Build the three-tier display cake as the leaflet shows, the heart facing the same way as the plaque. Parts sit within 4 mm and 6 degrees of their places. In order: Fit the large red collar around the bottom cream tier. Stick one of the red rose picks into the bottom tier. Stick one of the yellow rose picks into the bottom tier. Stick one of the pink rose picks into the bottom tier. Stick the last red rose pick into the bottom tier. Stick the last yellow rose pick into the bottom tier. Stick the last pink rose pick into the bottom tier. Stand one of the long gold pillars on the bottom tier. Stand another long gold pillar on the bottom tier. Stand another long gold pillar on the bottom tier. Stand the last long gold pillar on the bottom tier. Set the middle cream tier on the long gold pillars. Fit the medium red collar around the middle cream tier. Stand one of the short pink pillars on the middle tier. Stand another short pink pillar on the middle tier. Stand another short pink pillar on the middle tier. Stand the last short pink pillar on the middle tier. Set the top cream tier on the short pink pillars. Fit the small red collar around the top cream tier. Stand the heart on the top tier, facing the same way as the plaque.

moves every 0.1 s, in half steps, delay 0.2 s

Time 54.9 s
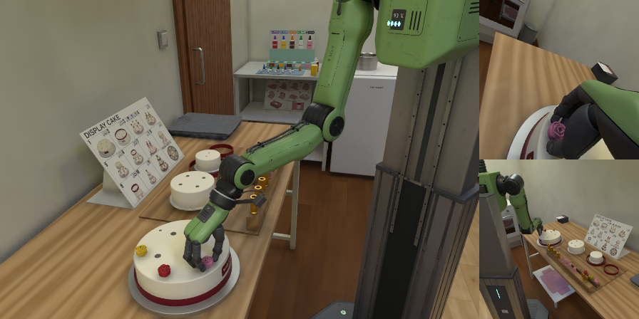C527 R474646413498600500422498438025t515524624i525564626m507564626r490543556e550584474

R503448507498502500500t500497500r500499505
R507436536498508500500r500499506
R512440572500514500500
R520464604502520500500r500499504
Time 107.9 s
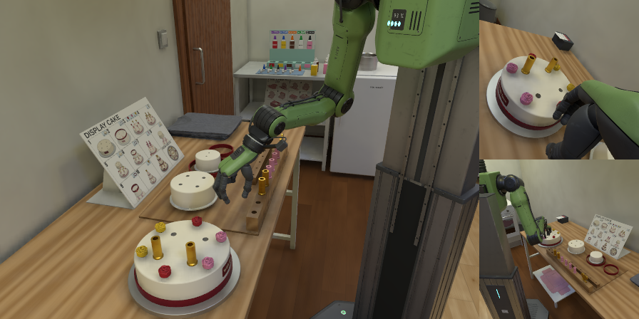C527 R493631462500600499406499467037t514521624i524573625m507573625r490540566e568582519

R547514572500498500500
R537512558500496500500
R528508542500496498500
R516504522
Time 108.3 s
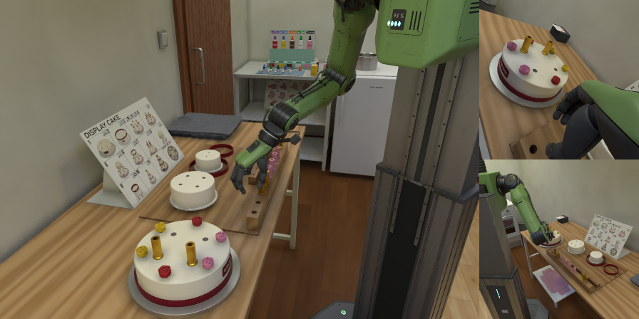C527 R503634478500600500406500467037t514521624i524573625m507573625r490540566e574571539

R505502505502498500500
hold
R500500500500500500500
R500500500
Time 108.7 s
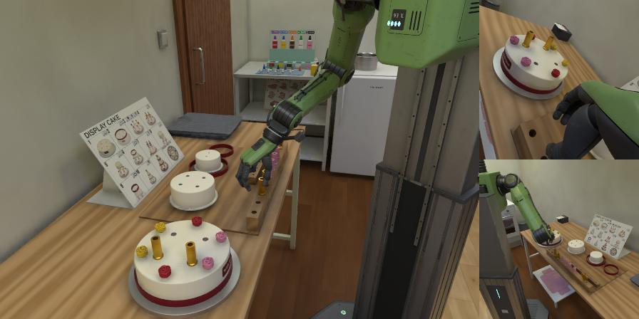C527 R506635483500600500406500465037t514521624i524573625m507573625r490540566e575566546

hold
B500500499
B500500489
B500500472
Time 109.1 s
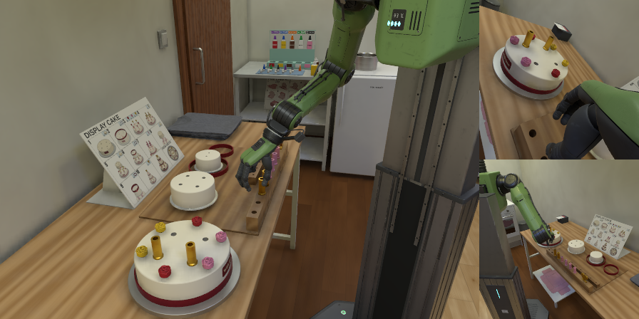C527 R506635483500600500406500465037t514521624i524573625m507573625r490540566e575566546

R502500502 B500500454
B500500444
B500500443
B499500453
